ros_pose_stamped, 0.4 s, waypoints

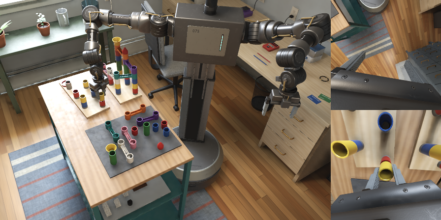R 209 -591 109, 0 0 -100, -83 55 0, 35. L 539 329 419, 1 0 -100, 0 100 0, 110. Base. Camera 1524 -93 1368, -70 -6 -71, -11 99 3
right_pose: {position: {x: 0.2089, y: -0.5911, z: 0.1086}, orientation: {x: -0.472, y: 0.881, z: -0.001, w: 0.001}}
right_gripper: {position: 0.0349}
left_pose: {position: {x: 0.5389, y: 0.3288, z: 0.4193}, orientation: {x: 0.002, y: 1.000, z: 0.001, w: 0.005}}
left_gripper: {position: 0.1100}
base: {forward: 0.0000, left: 0.0000, turn_left: 0.000}

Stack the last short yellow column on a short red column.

right_pose: {position: {x: 0.2087, y: -0.5907, z: 0.0915}, orientation: {x: -0.472, y: 0.881, z: -0.001, w: 0.002}}
right_gripper: {position: 0.0000}
left_pose: {position: {x: 0.5389, y: 0.3286, z: 0.4194}, orientation: {x: 0.002, y: 1.000, z: 0.002, w: 0.005}}
base: {forward: 0.0002, left: 0.0000, turn_left: 0.000}
